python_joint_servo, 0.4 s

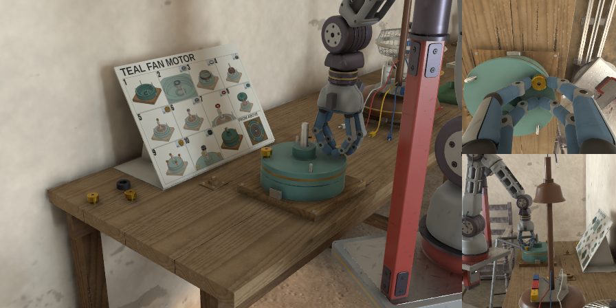R joints -19 5 139 0 36 163, 628 112 106, 1 1 -100, -80 -59 -1, 21, tips 18 -18 147, 18 19 148, -18 6 143, -18 -8 143. Torso joints 298. Base. Camera -348 608 530, 90 -23 -38, -26 -97 0
arm.servo_j([-0.338, 0.089, 2.420, 0.006, 0.625, 2.839])
arm.gripper.move(0.021)
arm.move_thumb(0.018, -0.018, 0.147)
arm.move_index(0.018, 0.019, 0.148)
arm.move_middle(-0.018, 0.006, 0.143)
arm.move_ring(-0.018, -0.008, 0.143)
torso.move(0.298)
base.move(0.000, 0.000, 0.000)

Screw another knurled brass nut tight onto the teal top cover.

arm.servo_j([-0.316, 0.065, 2.444, 0.003, 0.623, 2.081])
arm.gripper.move(0.030)
arm.move_thumb(0.018, -0.023, 0.146)
arm.move_index(0.018, 0.024, 0.146)
arm.move_middle(-0.018, 0.016, 0.144)
arm.move_ring(-0.018, -0.016, 0.144)
